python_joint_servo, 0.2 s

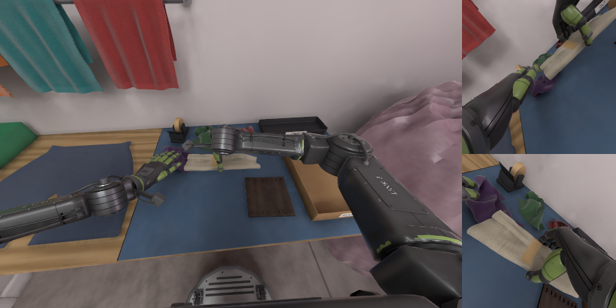R joints 79 16 -87 98 43 -84 81, 512 20 877, -1 0 -100, 100 4 -1, 63, tips 15 4 124, 21 83 125, 4 82 125, -13 81 122, -28 90 109. L joints 68 72 -92 135 15 -52 75, 436 211 867, 29 -8 -95, -93 23 -30, 30, tips 56 -104 74, 26 -144 97, 4 -154 102, -18 -145 97, -40 -125 83. Torso joints 374. Base. Head -3 46. Camera 103 -2 1343, 69 -4 -72, -5 -100 0
right.servo_j([1.377, 0.281, -1.527, 1.709, 0.753, -1.469, 1.416])
right.gripper.move(0.063)
right.move_thumb(0.015, 0.004, 0.124)
right.move_index(0.021, 0.083, 0.125)
right.move_middle(0.004, 0.082, 0.125)
right.move_ring(-0.013, 0.081, 0.122)
right.move_little(-0.028, 0.090, 0.109)
left.servo_j([1.188, 1.259, -1.610, 2.356, 0.267, -0.905, 1.314])
left.gripper.move(0.030)
left.move_thumb(0.056, -0.104, 0.074)
left.move_index(0.026, -0.144, 0.097)
left.move_middle(0.004, -0.154, 0.102)
left.move_ring(-0.018, -0.145, 0.097)
left.move_little(-0.040, -0.125, 0.083)
torso.move(0.374)
base.move(0.000, 0.000, 0.000)
head.move(-0.051, 0.805)

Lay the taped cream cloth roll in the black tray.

right.servo_j([1.378, 0.281, -1.526, 1.709, 0.753, -1.470, 1.417])
right.gripper.move(0.048)
right.move_thumb(0.015, 0.023, 0.123)
right.move_index(0.020, 0.071, 0.124)
right.move_middle(0.004, 0.079, 0.125)
right.move_ring(-0.012, 0.078, 0.122)
right.move_little(-0.027, 0.090, 0.109)
left.gripper.move(0.029)
left.move_thumb(0.055, -0.104, 0.074)
left.move_middle(0.004, -0.153, 0.101)
base.move(0.004, -0.006, 0.000)
